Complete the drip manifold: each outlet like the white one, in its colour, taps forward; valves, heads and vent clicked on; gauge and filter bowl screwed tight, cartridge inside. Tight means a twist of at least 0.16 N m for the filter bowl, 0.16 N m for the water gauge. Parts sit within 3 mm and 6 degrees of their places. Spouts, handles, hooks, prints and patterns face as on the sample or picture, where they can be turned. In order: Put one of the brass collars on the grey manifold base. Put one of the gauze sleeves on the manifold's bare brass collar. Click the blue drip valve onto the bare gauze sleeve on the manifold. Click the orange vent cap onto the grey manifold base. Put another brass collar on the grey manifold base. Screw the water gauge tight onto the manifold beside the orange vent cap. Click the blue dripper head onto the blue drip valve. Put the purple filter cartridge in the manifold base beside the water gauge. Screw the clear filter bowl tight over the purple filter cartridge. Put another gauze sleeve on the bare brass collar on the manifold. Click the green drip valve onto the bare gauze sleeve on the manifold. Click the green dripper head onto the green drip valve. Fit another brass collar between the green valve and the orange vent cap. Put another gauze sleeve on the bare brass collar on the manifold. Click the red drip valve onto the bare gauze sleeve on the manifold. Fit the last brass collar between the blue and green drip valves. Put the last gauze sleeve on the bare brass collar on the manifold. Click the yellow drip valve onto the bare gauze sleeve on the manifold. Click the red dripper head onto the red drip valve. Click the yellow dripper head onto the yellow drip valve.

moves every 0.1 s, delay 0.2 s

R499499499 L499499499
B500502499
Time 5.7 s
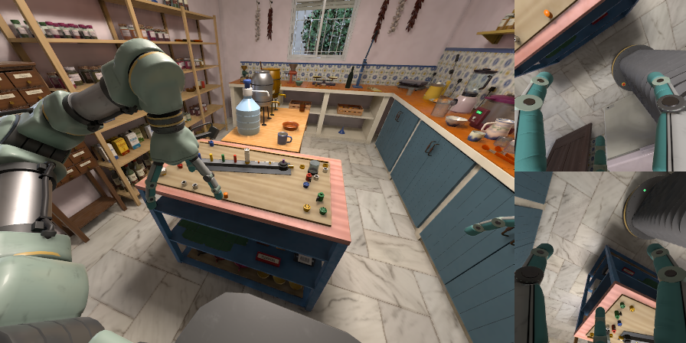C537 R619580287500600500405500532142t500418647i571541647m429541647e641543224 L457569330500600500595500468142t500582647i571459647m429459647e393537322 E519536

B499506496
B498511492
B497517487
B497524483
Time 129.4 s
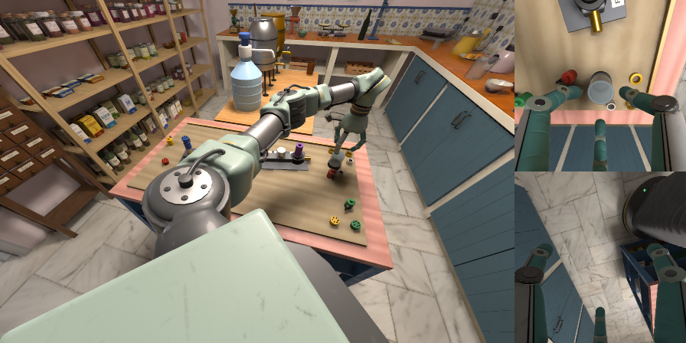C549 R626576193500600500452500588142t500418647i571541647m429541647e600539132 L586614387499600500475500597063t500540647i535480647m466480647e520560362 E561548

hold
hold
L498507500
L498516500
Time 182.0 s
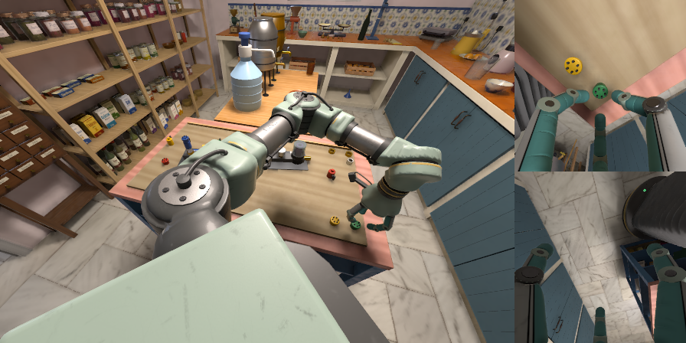C549 R626576194500600500452500588142t500418647i571541647m429541647e600539132 L581624314500600500543500591039t500528646i524487646m476486646e526560358 E561548

L498514501
L498521501
L499522501t500496500i497502500m503502500
L499518500t500495500i496502500
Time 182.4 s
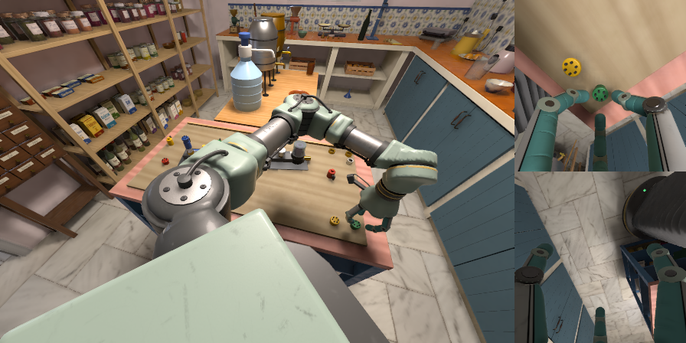C549 R626576194500600500452500588142t500418647i571541647m429541647e600539132 L581629314500600500542500591039t500528646i524487646m476486646e526562358 E561548

L499513500m503502500
L499507500t500495500i496502500m503502500
Lt500495500i496502500m503502500
Li496502500m503502500
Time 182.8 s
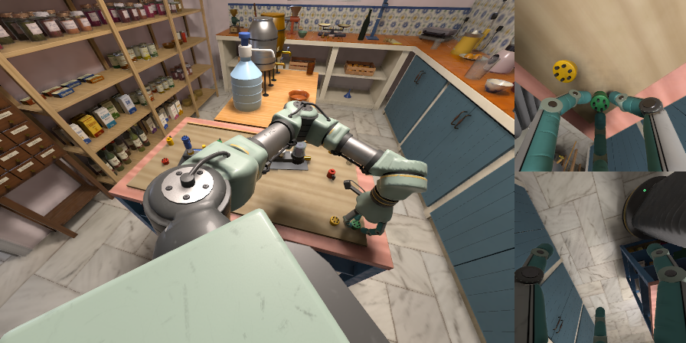C549 R626576194500600500452500588142t500418647i571541647m429541647e600539132 L581634314500600500543500590030t500522646i520489646m479488646e526566358 E561548

Lt500501500i501500500m501500500
Lt500496498i495503498m504502498
L498497501t500492496i490506495m510505495
L497489501t500490496i488507494m511506495
L494479503t500493497i491506495m508505496
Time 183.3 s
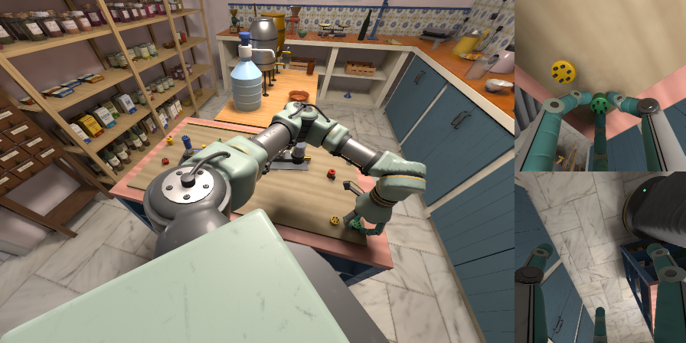C549 R626576194500600500452500588142t500418647i571541647m429541647e600539132 L581635314500600500543500591026t500520646i519489647m481489646e526566358 E561548

L485469509500502500500m508505497
L474464517499503500500i491505496
L462466526499504500500
L454472532500504500500
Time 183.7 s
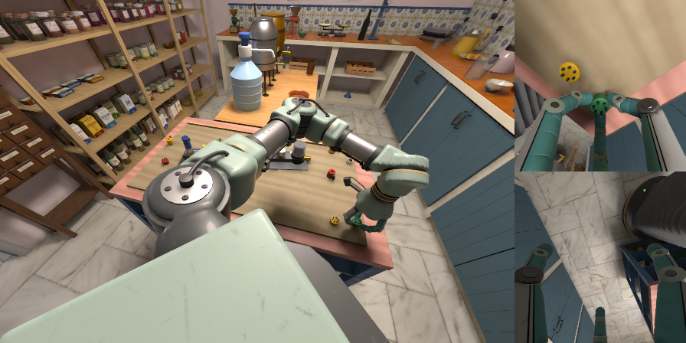C549 R626576194500600500452500588142t500418647i571541647m429541647e600539132 L578627316500600500543499590025t500520646i518490646m481489646e521560361 E561548

L449480535500505500500
L447484536500505500500
L447487536500505500500
L447487535500505501500
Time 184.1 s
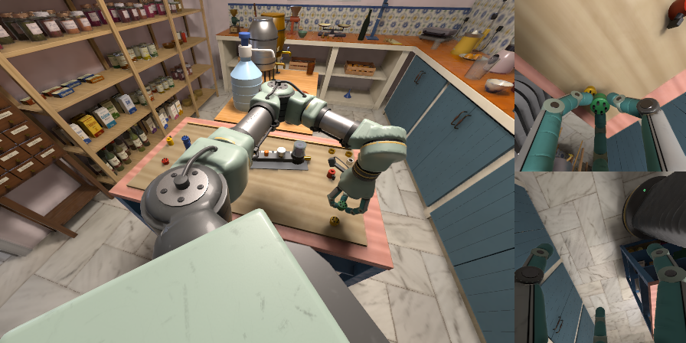C549 R626576194500600500452500588142t500418647i571541647m429541647e600539132 L562618327501600500548500588025t500520646i518489646m481489646e502554370 E561548

L447488535500506501500
L447488535500506501500
L447488536500505500500
L447487536500505500500
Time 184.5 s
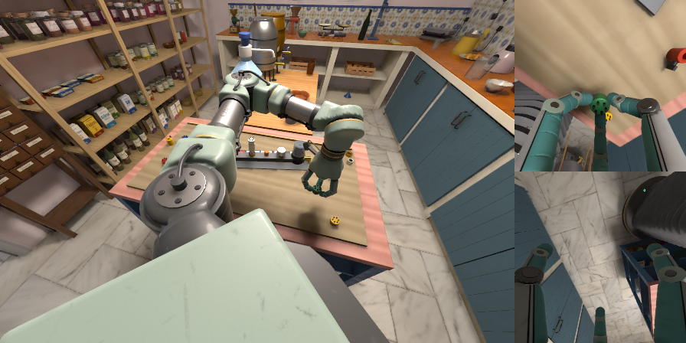C549 R626576194500600500452500588142t500418647i571541647m429541647e600539132 L544614340501600500554500584025t500520646i518489646m481489646e478551373 E561548

L447487536500505500500i492506496m509505496
L447488535500506501500
L447488535500505501500
L448488535501505500500
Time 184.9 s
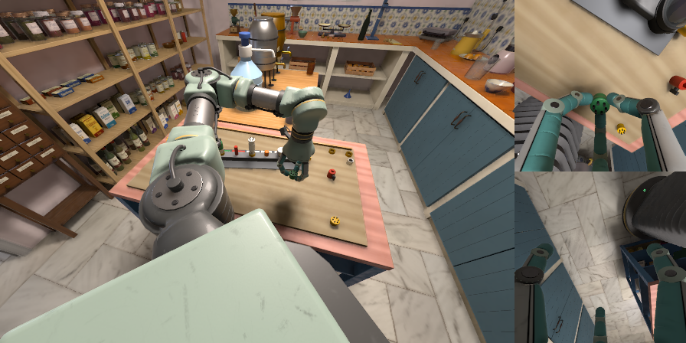C549 R626576194500600500452500588142t500418647i571541647m429541647e600539132 L526610353501600499559500581025t500520646i518489646m481489646e454551371 E561548

L448487535501505500500
L447487535501506500500
L447488535500506501500
L448488536500506501500
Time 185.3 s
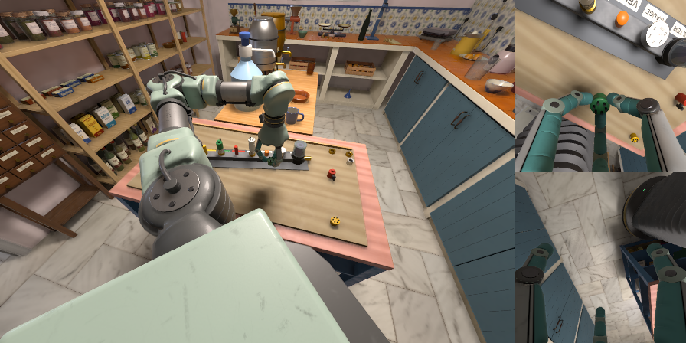C549 R626576194500600500452500588142t500418647i571541647m429541647e601539132 L507606366501600500564500577025t500520646i518490646m481489646e434553363 E561548

L448488535500505501500e469506479
L448487535501505500500e473506480
L447487535501506500500
L447487535500506500500
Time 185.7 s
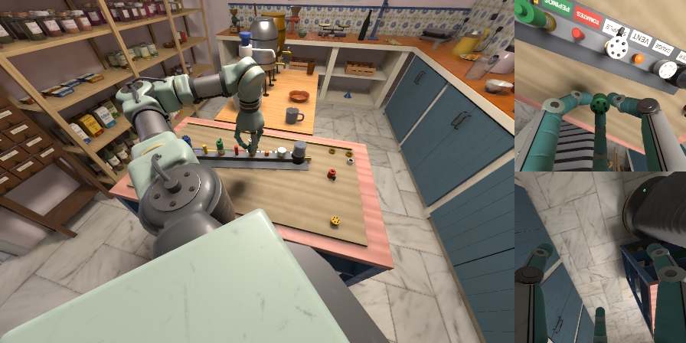C549 R626576194500600500452500588142t500418647i571541647m429541647e601539132 L489602379500600499569500572025t500520646i518490646m481489646e422554355 E561548

L447489535500506501500
L449490534501505501500
L455493530501505500500
L463498524501504500500e493498495
